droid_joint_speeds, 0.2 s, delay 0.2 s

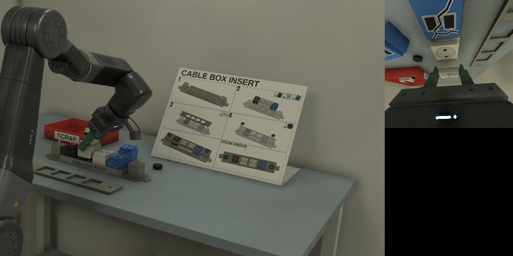R joints -43 27 74 40 79 85, 360 405 914, -41 49 -77, -77 -64 0, 47. Torso joints 263. Base. Camera 30 -1039 1352, 40 89 -24, 92 -39 8

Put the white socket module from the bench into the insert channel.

[0.00, 0.02, 0.04, 0.01, -0.05, -0.04, 0.66, 0.000, 0.000, 0.000, 0.00]
